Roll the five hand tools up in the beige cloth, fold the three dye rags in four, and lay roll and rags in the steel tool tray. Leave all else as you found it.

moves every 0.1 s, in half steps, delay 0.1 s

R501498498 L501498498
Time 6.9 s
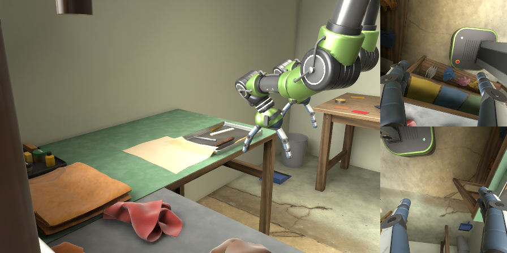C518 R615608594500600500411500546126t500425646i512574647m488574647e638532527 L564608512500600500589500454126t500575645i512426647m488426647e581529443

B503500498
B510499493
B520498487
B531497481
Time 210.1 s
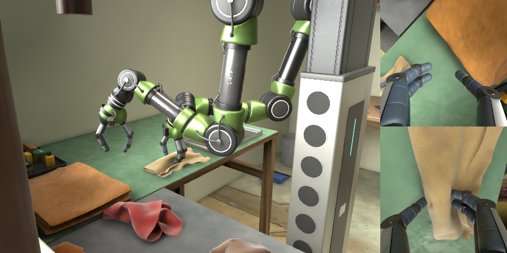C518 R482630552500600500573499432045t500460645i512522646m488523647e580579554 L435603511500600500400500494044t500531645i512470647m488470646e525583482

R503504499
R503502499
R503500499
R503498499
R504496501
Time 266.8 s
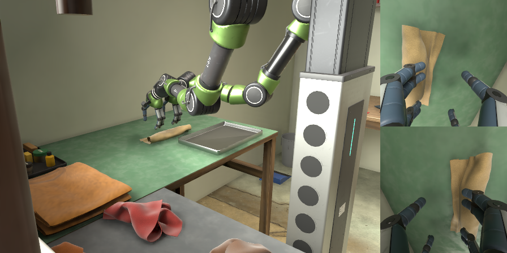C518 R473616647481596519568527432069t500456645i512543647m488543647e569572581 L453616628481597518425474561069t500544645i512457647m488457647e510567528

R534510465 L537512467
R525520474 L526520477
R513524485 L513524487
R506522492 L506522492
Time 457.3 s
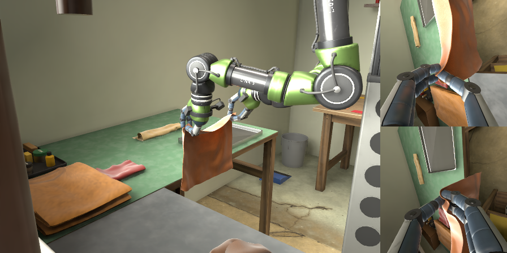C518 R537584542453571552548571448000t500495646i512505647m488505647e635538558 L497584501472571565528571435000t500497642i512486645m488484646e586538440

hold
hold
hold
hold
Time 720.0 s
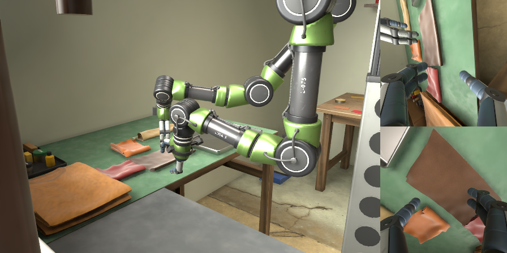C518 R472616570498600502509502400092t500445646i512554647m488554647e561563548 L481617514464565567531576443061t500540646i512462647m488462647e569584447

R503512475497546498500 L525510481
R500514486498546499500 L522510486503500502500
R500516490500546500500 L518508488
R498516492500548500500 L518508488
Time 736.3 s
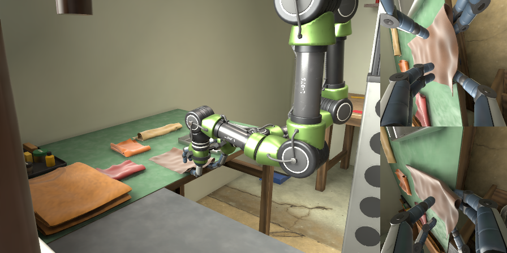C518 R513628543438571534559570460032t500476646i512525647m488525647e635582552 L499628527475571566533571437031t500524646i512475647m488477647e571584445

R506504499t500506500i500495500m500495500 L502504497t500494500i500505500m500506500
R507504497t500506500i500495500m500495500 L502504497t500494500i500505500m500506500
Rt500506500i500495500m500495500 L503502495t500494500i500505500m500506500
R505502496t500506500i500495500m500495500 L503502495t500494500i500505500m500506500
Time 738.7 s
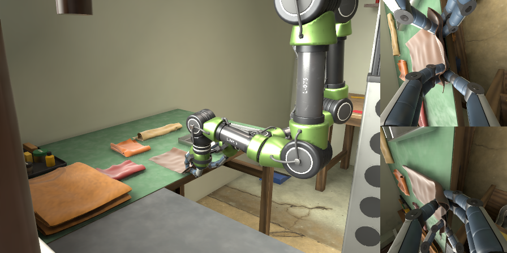C518 R515630542438571534559570460000t500495647i512508648m488507648e635582553 L499630526475570567533571438000t500507646i512494647m488494648e573583443

R494478508495502497500 L493480507501496498500
R489470512493502495500 L489470509502494497500
R484464516492504494500 L485464514504494498500
R483460518492504494500 L484462516504494498500
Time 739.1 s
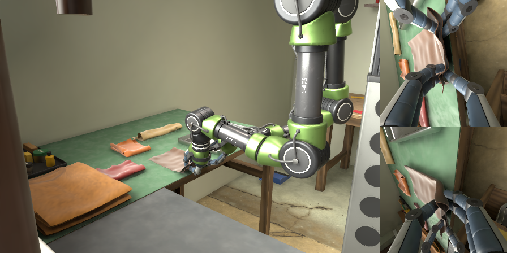C518 R514627543439572532560569458000t500495647i512508648m488507648e635582552 L498627527474570567535571439000t500507646i512495647m488494648e572584444

R481462521491504492500 L479464520502494497500
R477464523488502489500 L478466521
R475468526487500487500 L474470523499498497500
R474472528484498484500 L473474525498500496500
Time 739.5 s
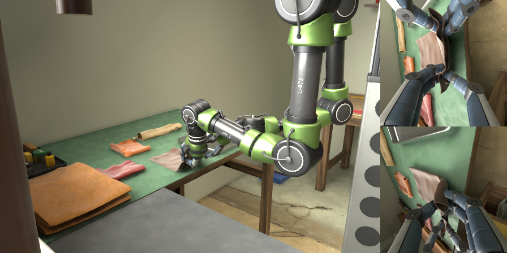C518 R510622546443577530562563454000t500495647i512508648m488507648e634583550 L495622530473569567538571441000t500507646i512495647m488494648e568584448

R472474530484498484500 L471474528498502496500
R471474531484498484500 L471476528498502496500
R471474531484498484500 L471478528498502496500
R471474531484498484500 L471478528498502496500
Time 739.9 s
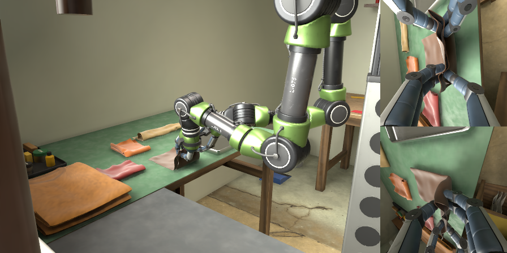C518 R506618551450584522568553449000t500495647i512508648m488507648e630583547 L490618535475571566539570440000t500507646i512495647m488494648e561584453

R471480531484498484500 L471482528496502495500
R470484530484498484500 L471486528496502495500
R471492531484496484500 L472494527495502494500
R471498531484498481500 L472498527493502493500
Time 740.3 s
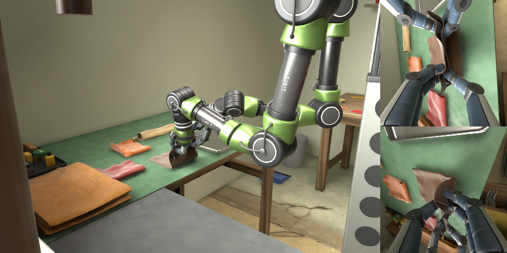C518 R501615556458590513573542445000t500495647i512508648m488507648e622584546 L485615540478572565541568439000t500507646i512494647m488494648e554582459

R471502531485498483500 L471502528490502493500
R471504531485498483500 L471504528490502493500
R471506531485498483500 L471506528490502493500
R471508531484498481500 L471506528491502492500
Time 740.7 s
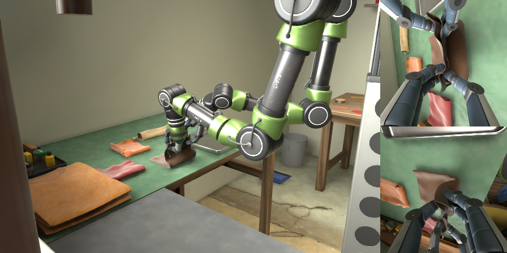C518 R496615561467594504577529443000t500495647i512508648m488507648e613584546 L480615545482576562543563435000t500507646i512494647m488494648e547580466

R472510530484498481500 L472508527491502492500
R474512528484498481500 L473512525488502492500
R477516526485498483500 L477516523487502491500
R480520522485498483500 L479520520484502491500
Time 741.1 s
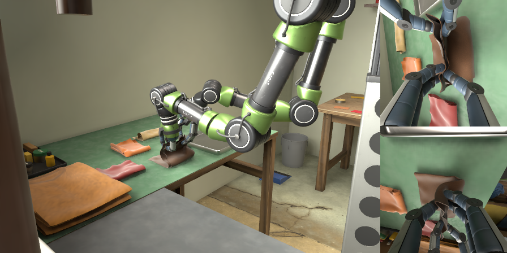C518 R491617566478597495580515442000t500495647i512508648m488507648e602582548 L476617549486580558545557432000t500507646i512494647m488494648e539577473

R481524521485498483500 L480522518482500490500
R482524519486498481500 L481524516482500490500
R485524519486500481500 L481524516482500490500
R486524517487500484500 L484522516484502491500
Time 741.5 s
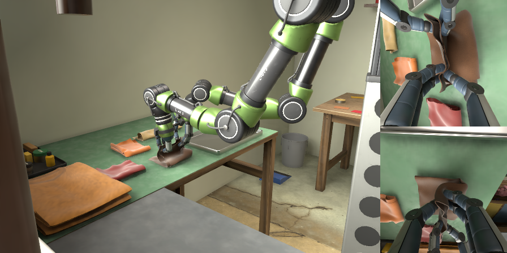C518 R488621569488598486582502443000t500495647i512508648m488507648e593580551 L472621553491586550548548426000t500507646i512494647m488494648e533572480

R490520515489500488500 L488516511487502494500
R492512512492500490500 L493510507491502496500
R498506506 L496506502
R501502503
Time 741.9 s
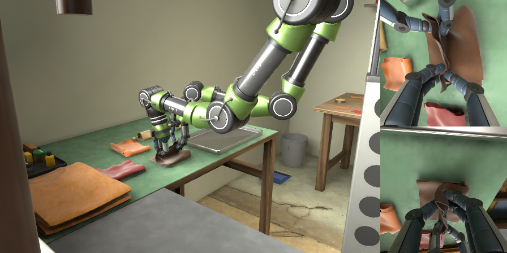C518 R485624572496598479582492444000t500495647i512508648m488507648e586577553 L470624555495590544549540422000t500507646i512494647m488494648e527567485

hold
hold
R501500503505500503500m500484492 L499498502501498503500t500481490i500514493
R498500503508502506500t500512493i500491495m500492495 L497498505501496506500t500489494i500507496m500509495
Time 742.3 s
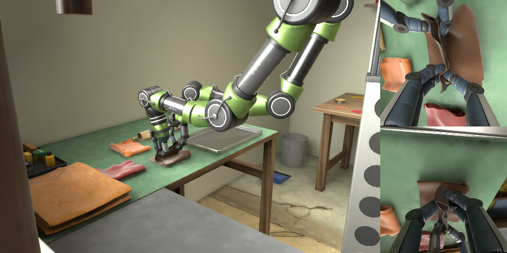C518 R485624572497598478582490444000t500495647i512508648m488507648e585577554 L470625555496590543549539422000t500507646i512494647m488494648e527566486

R495500504512502508500t500494497i500505498m500506498 L494496505503496507500t500505498i500493499m500493498
R495500504512502511500t500483499i500515499m500515499 L494496505504496508500t500517499i500483499m500483499
R495498504514502512500t500480500i500517500m500517500 L494496505505496506500t500519500i500482500m500482500
R493498503513502513500 L495496507507496507500
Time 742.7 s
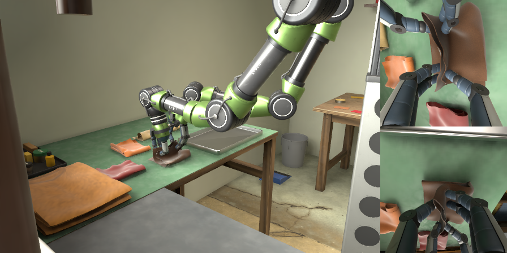C518 R484625573492598484582497443013t500485645i512515646m488515646e586577553 L468624557492589544549542424014t500516645i512485646m488485646e527567486

R492496504513502513500t500493500i500506500m500506500 L497496508507496505500t500505500i500494500m500494500
R492498504511502512500t500499500i500501500 L497494508505496506500t500501500i500499500
R494496505512502511500 L495494507505496506500
R494496505512500511500 L495494507507496507500
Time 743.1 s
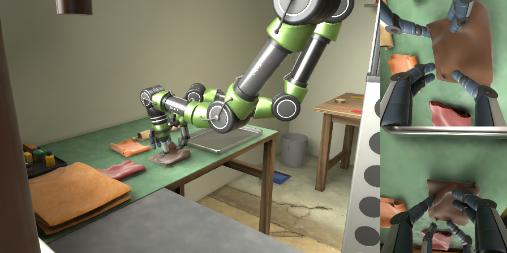C518 R482624574485598491581507442032t500475646i512524647m488524646e589578552 L467624558488588547549546426033t500526645i512476646m488476647e528567485

R493494503512500511500 L495494507507496507500
R496494502511502512500 L497494505505496506500
R497496501 L498496503
L500498500502498501500
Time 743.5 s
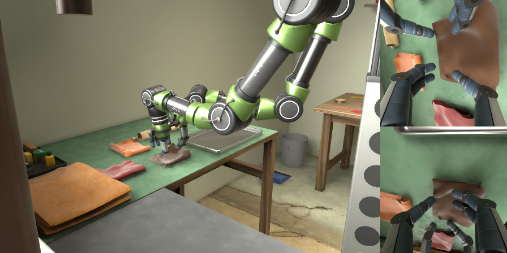C518 R481624575479598498580516442032t500475646i512524647m488524646e591579551 L466623559484585549549550429032t500526645i512476646m488476647e529568484

R500498500502500501500
hold
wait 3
R499498502502500501500 L499498502502500501500
R495498507 L497498505
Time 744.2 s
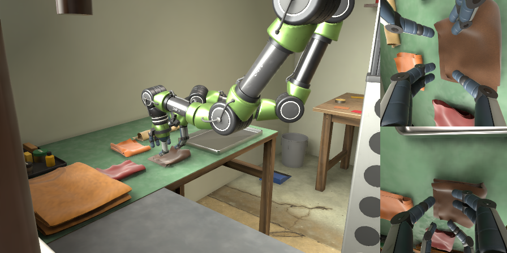C518 R481624575478598499580517442032t500475646i512524647m488524646e592579550 L466623559483585550550551430032t500526645i512476646m488476647e529569484

R489498512502500504500 L490496510
R483498518504500505500 L484496516503500502500
R479496520503500507500 L479496520
R477496523504500508500 L476496520503500502500
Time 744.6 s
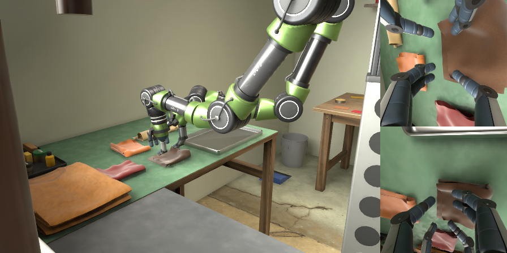C518 R478623577476597500579520442032t500475646i512524647m488524646e591579551 L464623561483584551549552430032t500526645i512476646m488476647e528568485

R477494523 L476496520503500502500
R477492523505502506500 L478492521505500503500
R482484519 L481484516
R490478515 L488476511
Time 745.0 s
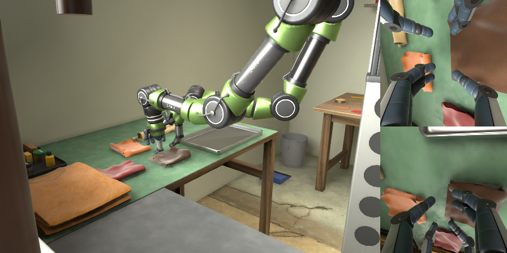C518 R474623581473596502578523443032t500475646i512524647m488524646e588578552 L460622565482583552549554431032t500526645i512476646m488476647e525565488

R495468511 L491466506
R497464508 L493464503
R497464508 L493464503
R498466506 L494466501
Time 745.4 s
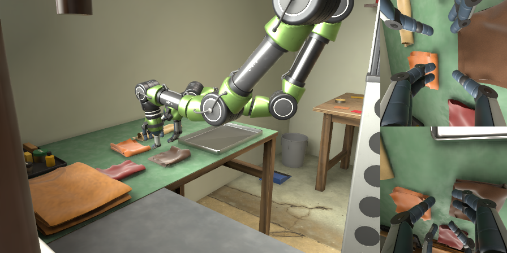C518 R473618583472596503578524442032t500475646i512524647m488524646e587577553 L458617566481583553548555432032t500526645i512476646m488476647e524563489

R499472504 L494472501
R501480503 L497478501
hold
hold
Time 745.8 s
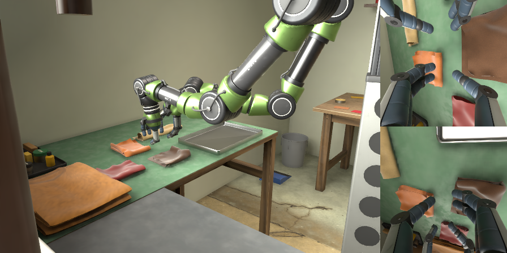C518 R473614584472596503578524442032t500475646i512524647m488524646e586577553 L457613567481583553548555432032t500526645i512476646m488476647e522562490

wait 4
R501498498
hold
hold
B503500496
R501498498 B512501485
B524501471
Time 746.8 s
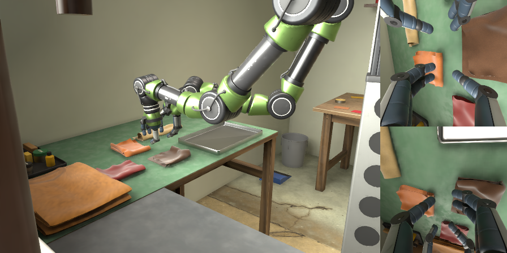C518 R473613585472596503578524442032t500475646i512524647m488524646e585577553 L457613567481583553548555432032t500526645i512476646m488476647e522562491

B535501458
B542501449
B545501445
B544501447
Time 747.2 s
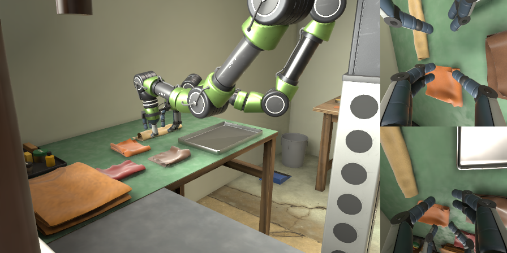C518 R473614606473596507571524434032t500475646i512524647m488524646e581577562 L455613590488583555540555427032t500526645i512476646m488476647e511562507

L507494497500500500500 B537501455
L506494495 B526501467
B514500482
hold
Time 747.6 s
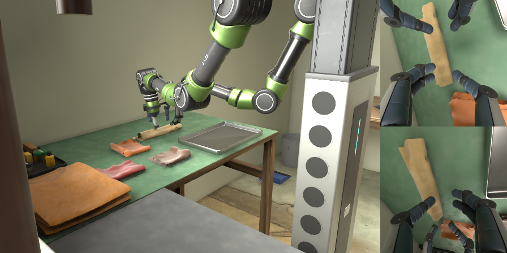C518 R475614632474596510561524425032t500475646i512524647m488524646e578577573 L456614619495583556530554422032t500525645i512476646m488476647e501562527

hold
hold
hold
hold
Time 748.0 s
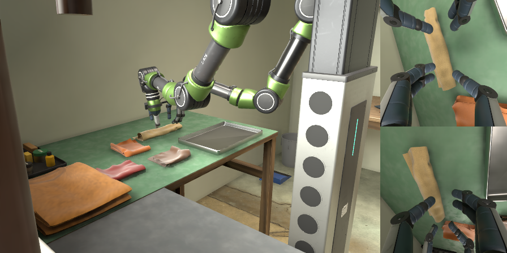C518 R477613632474596510561525424032t500475646i512524647m488524646e578577574 L458612619496583556529555422032t500525645i512476646m488476647e501562529

hold
hold
hold
hold
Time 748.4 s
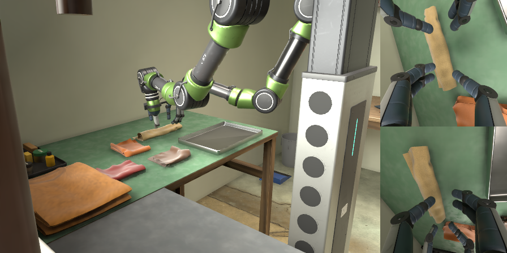C518 R476614633474596510561524424032t500475646i512524647m488524646e577577574 L457613620496583556529554421032t500525645i512476646m488476647e500562529

hold
hold
hold
Rt500499500i500501500 Lt500501500i500498500m500499500
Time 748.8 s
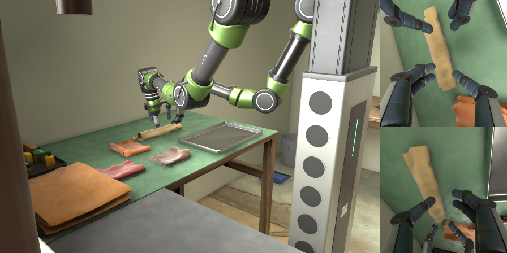C518 R476614633474596510561524424032t500475646i512524647m488524646e578577574 L457613620496583556529554421032t500525645i512476646m488476647e500562529

R502498501t500491500i500509500m500508500 L501496496498504503500t500510500i500490500m500490500
R504498505499500497500t500483500i500517500m500517500 L498496492495508507500t500518500i500482500m500482500
R505496513501500496500t500478500i500522500m500522500 L495494487488514514500t500521500i500479500m500479500
R507496522500500493500 L491494482484520520500t500515500i500484500
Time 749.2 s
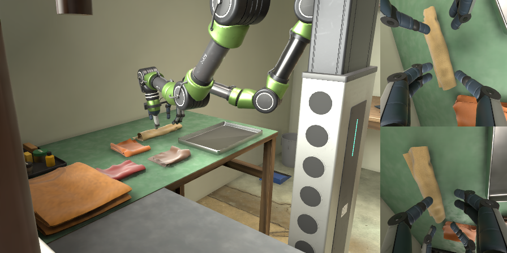C518 R477614633475596510561524424047t500467646i512531647m488531647e577577574 L457613619496583555527554420049t500534645i512468647m488468647e500562529

R506496526500500493500 L489492478480526525500
R507496529500500490500 L487490474479528527500
R508496530500500490500 L487490474478530529500m500498500
R508494530500500490500 L488490472478530529500
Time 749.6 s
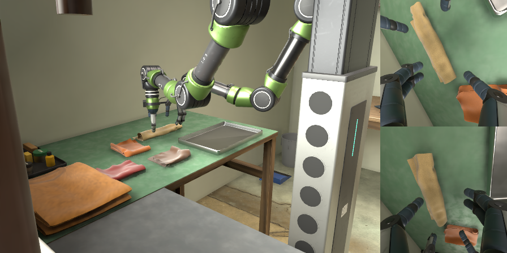C518 R478613637479597510562521424078t500451646i512547647m488547647e575575576 L455612616492588548510548413078t500549645i512453647m488453647e502561530

R508494527500500490500 L489492478477532526500
R506496526498500492500 L489494480479534524500
R506498523500500493500 L489496488481536521500
R504500519499500494500 L488498492481540516500
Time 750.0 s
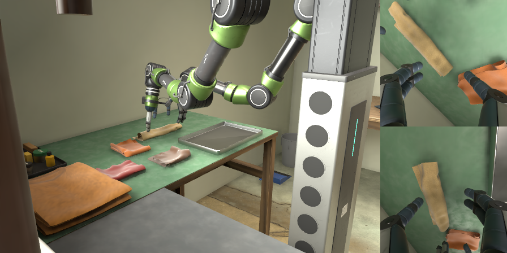C518 R479613642484598510563517424079t500451646i512547647m488547647e572574579 L452611612486591539487537408079t500549645i512452647m488452647e504562531

R504500515 L488498496484542513500
R503500514498500496500 L487498498485542511500
R503500514498500496500 L489498498485542511500
R501500516498500496500 L489498498483542510500
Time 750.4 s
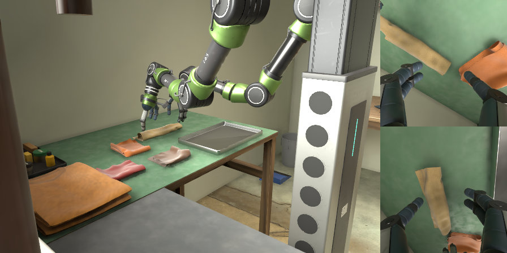C518 R479613646487599509563515424079t500451646i512547647m488547647e571572581 L450611611487594533463526411079t500549645i512452647m488452647e504561532

R501500516499498494500 L489498498482544512500
R503500517 L489498498485544511500
R501498516499498497500 L491498499485544511500
R503500514498500496500 L490500500485542511500
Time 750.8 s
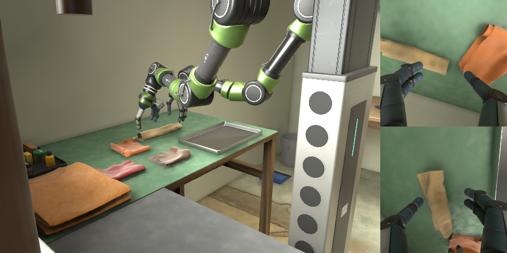C518 R480613648490599508564512424079t500451646i512547647m488547647e569571584 L448611611488596527440515421079t500549645i512452647m488452647e505561533

R501500513498500496500 L489500502485542511500
R501502513 L489500505486544510500
R500502514499498497500 L491502506487546508500
R499502512499498497500 L492502509490546508500
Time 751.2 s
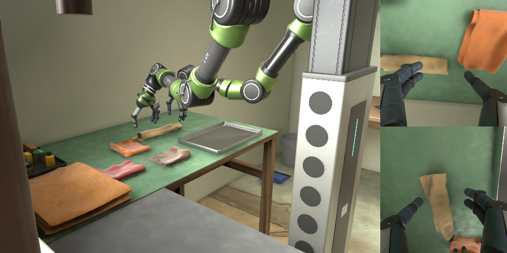C518 R480614651492599506565510424079t500451646i512547647m488547647e567569586 L446611612489597521422504437079t500549645i512452647m488452647e505561533

R499500512498498496500 L492504509491546506500
R499502512 L490504510491544506500
R499502512 L490504510491544506500
R499502512499500497500 L489504512491546506500
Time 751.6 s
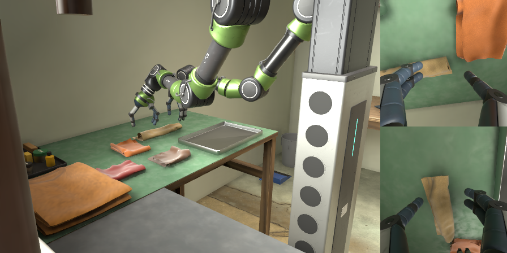C518 R479614653494600505566508425079t500451646i512547647m488547647e566568587 L445612613490598518408498460079t500549645i512452647m488452647e505561533

R499502512 L490502510491546506500
R498502511498498496500 L490502510489546505500
R498502511 L492504512491546506500
R498502511 L492504512491546506500
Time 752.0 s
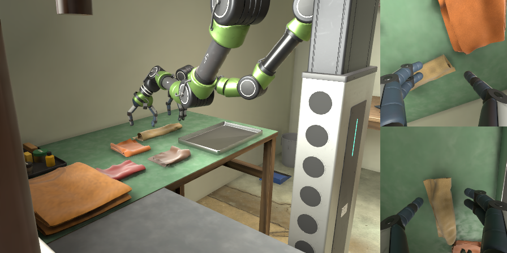C518 R479615655495600505566507425079t500451646i512547647m488547647e564566589 L443613615492599514401494485079t500549645i512452647m488452647e505561533

R500506510499500497500 L492508512491546503500
R499506509499500497500 L494510513492546502500
R499508509498498496500 L494512513491546499500
R497508508 L495514514491546499500
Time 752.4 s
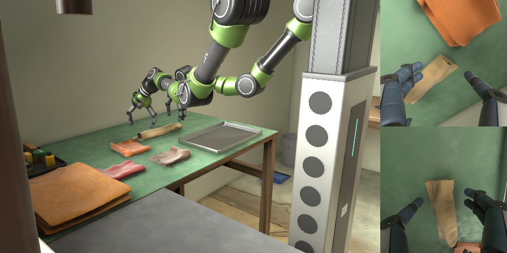C518 R479616657497600504566505425079t500451646i512547647m488547647e563564591 L442614618493599510401492512079t500549645i512452647m488452647e504560533

R500510507 L495516514491546499500
R498510506498498499500 L496516512491546499500
R498508506 L496514512493544500500
R498506506498498499500 L496512512493542500500
